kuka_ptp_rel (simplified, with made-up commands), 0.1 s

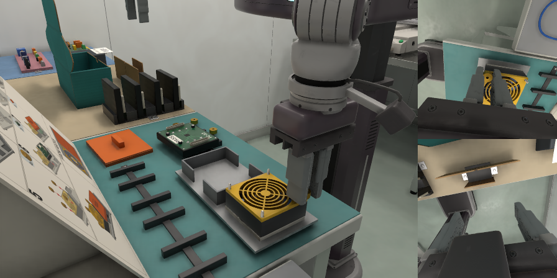R joints 43 10 43 92 0 34 -43, 323 -432 1059, 0 0 -100, 0 -100 0, 94. L joints 28 42 36 84 1 18 -120, 404 370 915, 1 -1 -100, 100 0 1, 17. Torso joints 843. Base. Camera 698 618 1173, -46 -77 -45, -85 52 -2

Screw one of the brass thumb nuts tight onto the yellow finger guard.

L: PTP_REL {A1 0.00, A2 -0.05, A3 0.09, A4 -0.05, A5 -0.02, A6 -0.02, A7 -11.86}
L: GRIP(9.7)
